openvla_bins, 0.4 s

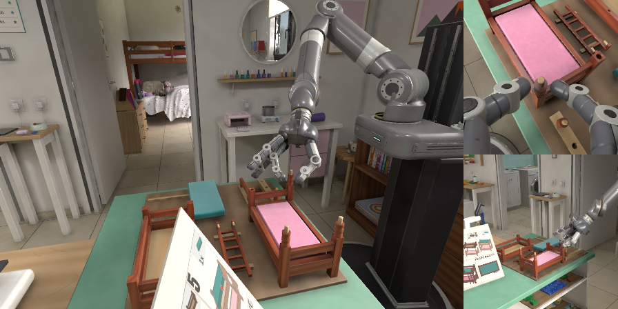R 163 55 690, -25 88 -40, -93 -11 34, 23, tips 0 -24 176, 30 105 172, 0 22 178, -30 105 171. Base. Camera 438, -2 -93 -36

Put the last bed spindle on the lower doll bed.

128 125 128 128 128 128 47 128 128 128 128 132 124 128 128 128 128 135 123 128 128 128
